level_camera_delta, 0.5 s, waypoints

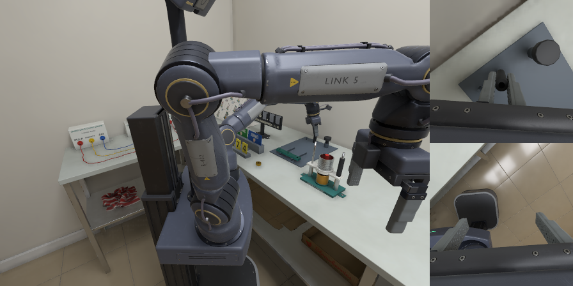R 273 274 290, 0 100 0, -6 0 -100, 110. L 586 520 1136, 24 97 -4, -16 0 -99, 17. Base. Camera 588, -3 43 90, 100 6 0

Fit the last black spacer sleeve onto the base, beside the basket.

R500500500500500500500 L498450496500500500494 B500500500
